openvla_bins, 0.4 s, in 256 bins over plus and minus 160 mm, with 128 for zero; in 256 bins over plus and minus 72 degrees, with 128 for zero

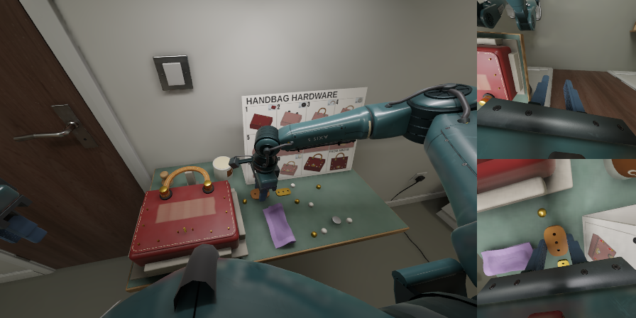R 72 109 552, 0 73 68, -19 -67 72, 39. L -393 140 306, -1 73 68, -100 0 -2, 30. Base. Head -10 43. Camera 483, 0 -73 -68

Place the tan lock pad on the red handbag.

106 95 74 128 128 128 0 128 128 128 128 128 128 70 128 128 128 128 128
